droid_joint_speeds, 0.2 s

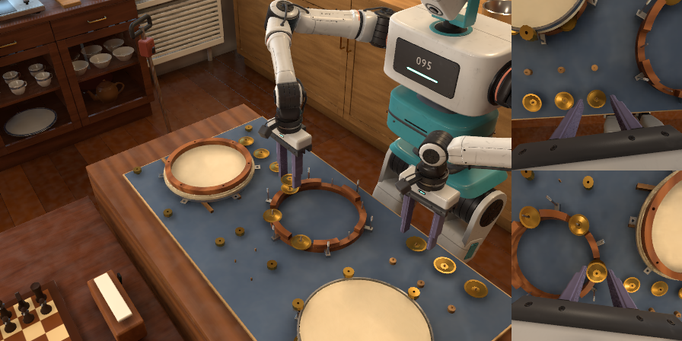R joints 104 26 -112 92 -77 75 -120, 481 -115 68, -1 0 -100, 4 -100 0, 49. L joints 113 56 -121 129 -88 73 -105, 350 231 54, 0 0 -100, 12 -99 0, 64. Torso joints 383. Base. Camera 1104 763 953, -40 -67 -62, -84 54 -5

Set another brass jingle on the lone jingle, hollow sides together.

[-0.01, 0.00, 0.00, -0.01, 0.00, -0.01, 0.00, 0.66, -0.02, 0.02, -0.01, -0.01, -0.01, -0.02, -0.04, 0.50, 0.000, 0.000, 0.000, 0.00]
